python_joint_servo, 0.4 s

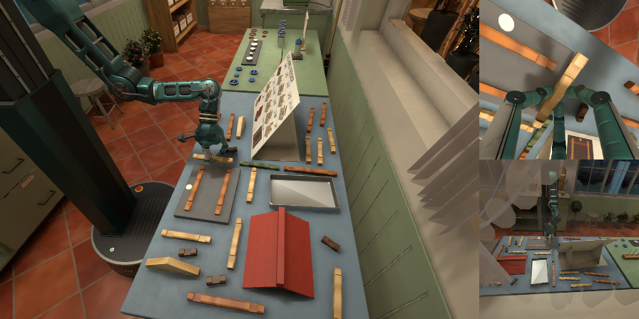R joints 0 20 73 -37 -97 -85, 481 -56 60, 0 6 -100, 14 99 6, 23, tips 0 -21 153, 17 10 152, -16 9 152. Torso joints 733. Base. Camera 630 -663 666, -6 70 -71, 100 6 -3
arm.servo_j([-0.001, 0.344, 1.272, -0.639, -1.699, -1.491])
arm.gripper.move(0.023)
arm.move_thumb(0.000, -0.021, 0.153)
arm.move_index(0.017, 0.010, 0.152)
arm.move_middle(-0.016, 0.009, 0.152)
torso.move(0.733)
base.move(0.000, 0.000, 0.000)

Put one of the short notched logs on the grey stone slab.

arm.servo_j([0.138, 0.369, 1.215, -0.579, -1.570, -1.595])
arm.gripper.move(0.008)
arm.move_thumb(0.000, -0.014, 0.150)
arm.move_index(0.014, 0.007, 0.151)
arm.move_middle(-0.013, 0.005, 0.151)
